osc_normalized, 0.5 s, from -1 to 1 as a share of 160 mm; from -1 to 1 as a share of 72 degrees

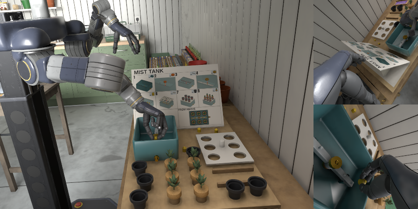R 436 -164 100, 3 -42 -91, 100 7 0, 8, tips 15 35 124, 24 58 125, 6 59 125, -10 43 56, -22 42 51. L 300 226 361, 0 0 -100, -92 40 0, 96, tips 15 12 123, 21 -106 124, 4 -106 125, -13 -107 122, -28 -104 102. Base. Camera 477 -1002 560, -3 93 -37, 100 1 -6

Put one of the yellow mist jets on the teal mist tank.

[-0.006, -0.008, -0.064, -0.003, -0.001, 0.004, 1.00, 0.000, 0.000, 0.000, 0.000, 0.000, 0.000, 0.000, 0.000, 0.000, 0.000, 0.000, 0.000, 0.000, 0.000, 0.000, 0.000, -0.002, 0.000, 0.000, 0.000, 0.000, -1.00, 0.000, 0.000, 0.000, 0.000, 0.000, 0.000, 0.000, 0.000, 0.000, 0.000, 0.000, 0.000, 0.000, 0.000, 0.000, 0.000, 0.000, 0.000]
